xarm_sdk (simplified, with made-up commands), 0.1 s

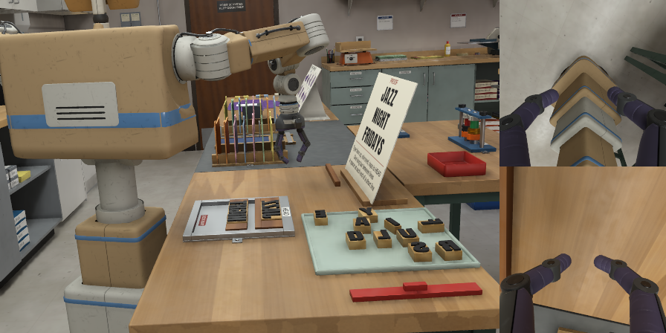R 408 -393 74, 2 -3 -100, -46 89 -3, 25, tips 0 -21 146, 0 21 146. L 299 299 117, 0 1 -100, 71 -70 0, 56, tips 0 37 146, 0 -36 147. Base. Camera -1186 -692 467, 93 26 -25, 25 -97 -6
right.set_servo_cartesian([408.4, -392.6, 74.3, -178.1, 0.2, -152.7])
right.set_gripper_position(172)
right.move_thumb(0.0, -21.4, 145.6)
right.move_index(0.0, 20.6, 146.4)
left.set_servo_cartesian([298.7, 298.6, 117.4, -179.9, -0.4, 45.4])
left.set_gripper_position(376)
left.move_thumb(0.0, 36.6, 145.8)
left.move_index(0.0, -35.8, 146.5)
base.move(0.0, 0.0, 0.0)

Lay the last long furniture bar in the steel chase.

right.set_servo_cartesian([410.8, -458.5, 71.8, -176.7, 0.2, -159.2])
right.set_gripper_position(153)
right.move_thumb(0.0, -22.5, 145.6)
right.move_index(0.0, 20.6, 147.4)
left.set_servo_cartesian([298.7, 298.7, 117.2, -179.9, -0.4, 45.4])
left.set_gripper_position(377)
left.move_thumb(0.0, 36.5, 146.2)
left.move_index(0.0, -36.2, 146.6)
base.move(0.3, 0.0, 0.0)
